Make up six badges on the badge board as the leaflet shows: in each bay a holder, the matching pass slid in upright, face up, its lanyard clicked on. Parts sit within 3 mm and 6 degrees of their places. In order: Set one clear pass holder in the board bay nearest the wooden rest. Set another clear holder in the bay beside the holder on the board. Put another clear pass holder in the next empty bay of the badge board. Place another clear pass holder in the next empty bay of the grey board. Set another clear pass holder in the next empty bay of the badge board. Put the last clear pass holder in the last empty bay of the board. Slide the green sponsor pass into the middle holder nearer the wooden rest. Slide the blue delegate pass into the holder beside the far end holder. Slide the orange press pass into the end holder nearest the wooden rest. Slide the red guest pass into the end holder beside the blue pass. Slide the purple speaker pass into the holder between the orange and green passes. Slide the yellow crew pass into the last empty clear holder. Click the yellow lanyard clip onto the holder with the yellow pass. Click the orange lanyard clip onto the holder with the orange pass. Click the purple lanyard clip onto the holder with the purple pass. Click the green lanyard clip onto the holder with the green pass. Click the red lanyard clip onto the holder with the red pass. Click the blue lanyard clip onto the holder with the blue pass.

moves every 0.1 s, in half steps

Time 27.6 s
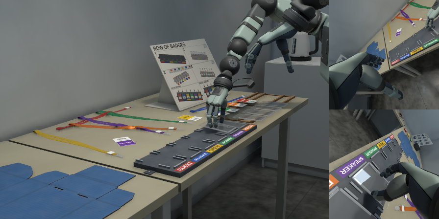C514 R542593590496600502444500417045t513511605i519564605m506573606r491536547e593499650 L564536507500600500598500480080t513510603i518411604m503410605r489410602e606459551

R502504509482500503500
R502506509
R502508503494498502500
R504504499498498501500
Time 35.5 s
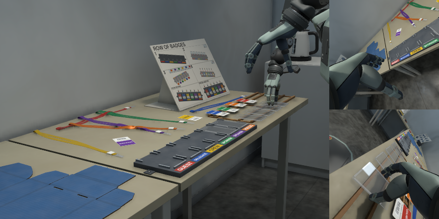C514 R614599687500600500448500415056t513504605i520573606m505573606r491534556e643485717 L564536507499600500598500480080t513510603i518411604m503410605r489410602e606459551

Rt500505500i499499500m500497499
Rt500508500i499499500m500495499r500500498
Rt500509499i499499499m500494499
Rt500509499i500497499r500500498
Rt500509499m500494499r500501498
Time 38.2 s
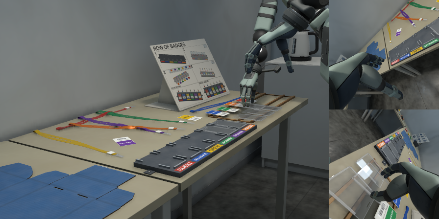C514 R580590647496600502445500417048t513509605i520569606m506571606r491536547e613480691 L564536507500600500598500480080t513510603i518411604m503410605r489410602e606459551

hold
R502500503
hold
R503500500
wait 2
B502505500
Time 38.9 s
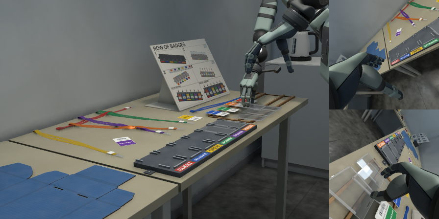C514 R580590647496600502445500417048t513509605i520569606m506571606r491536547e613480692 L564536507500600500598500480080t513510603i518411604m503410605r489410602e606459551

B505514500
B510524500
B514534500
B517543500
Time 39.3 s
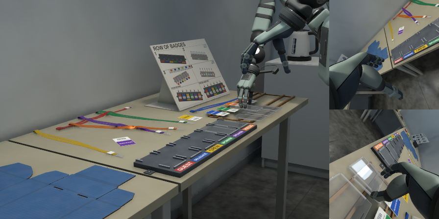C514 R575590640496600502445500417048t513509605i520569606m506571606r491536547e608480683 L559536500499600499598501480080t513510603i518411604m503410605r489410602e600460542

B519550499
B522556499
B524560500
B525564500
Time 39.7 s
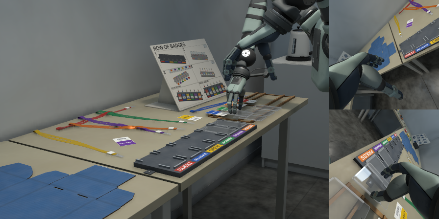C514 R561590619496600502445500417048t513509605i520569606m506571606r491536547e594480663 L545536479499600499598501479080t513510603i518411604m503410605r489410602e587459522

B525564500
B525564499
B525562500
B523558500
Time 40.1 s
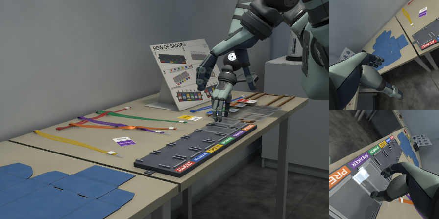C514 R545590594497600503445500417048t513509605i520569606m506571606r491536547e579480639 L528536454500600500598500479080t513510603i518411604m503410605r489410602e571459498

B521553500
B518546499
B515538499
B511529500
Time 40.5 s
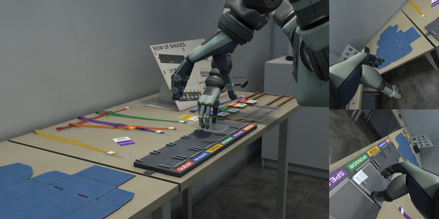C514 R533590576497600503444500417048t513509605i520569606m506571606r491536547e567480621 L516537436500600500598500479080t513510603i518411604m503410605r489410602e559459480

B507519500
B504509500
hold
hold
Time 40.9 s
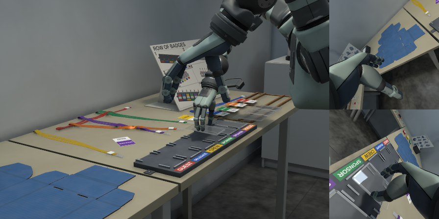C514 R530590572496600503445500417048t513509605i520569606m506571606r491536547e564480617 L513536432500600500598500479080t513510603i518411604m503410605r489410602e556459476

hold
hold
hold
hold
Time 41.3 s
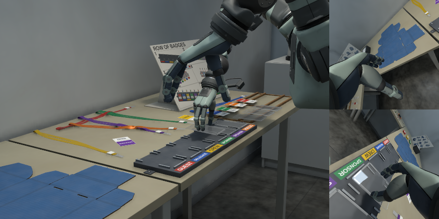C514 R530590572496600503445500417048t513509605i520569606m506571606r491536547e564480616 L513536432500600500598500479080t513510603i518411604m503410605r489410602e556459476

hold
hold
R503510500
R503520500
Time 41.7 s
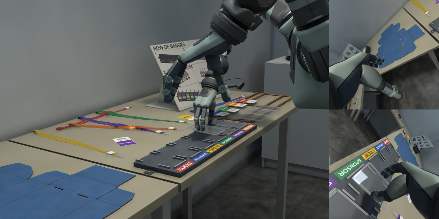C514 R530591572496600502444500417048t513509605i520569606m506571606r491536547e563481616 L514536432499600500598500479080t513510603i518411604m503410605r489410602e556459476

R503516500
hold
hold
R503498500500502500500
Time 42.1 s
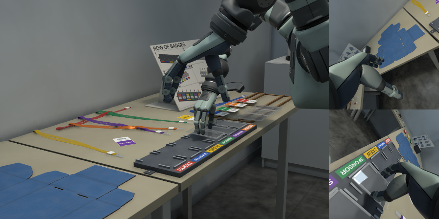C514 R531593572496600502445500417048t513509605i520569606m506571606r491536547e562482617 L513536432500600500598500479080t513510603i518411604m503410605r489410602e556459476

R503498500
hold
R503500500498500501500
R502504503494500505500
